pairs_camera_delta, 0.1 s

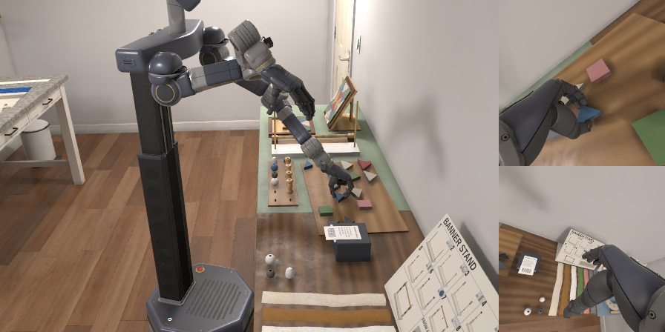R 112 -148 1312, 7 89 45, 92 11 -37, 96, tips 15 -12 123, 21 106 124, 4 106 125, -13 107 122, -28 104 102. L 360 113 1894, 4 89 46, -100 7 -5, 29, tips 15 -25 124, 24 -68 125, 6 -69 125, -10 -40 66, -21 -39 59. Base. Camera 1009, -4 -89 -46

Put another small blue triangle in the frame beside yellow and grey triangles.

R: position x=+0 y=+0 z=+0 thumb thumb_x=+0 thumb_y=+0 thumb_z=+0 | L: position x=+0 y=+0 z=+0 grip=-8 thumb thumb_x=+0 thumb_y=-4 thumb_z=+0 index index_x=+0 index_y=+5 index_z=+0 middle middle_x=+0 middle_y=+5 middle_z=+0 ring ring_x=+0 ring_y=+0 ring_z=+1 little little_x=+1 little_y=+0 little_z=+0 | base forward=+0 left=+0 turn_left=+0.0
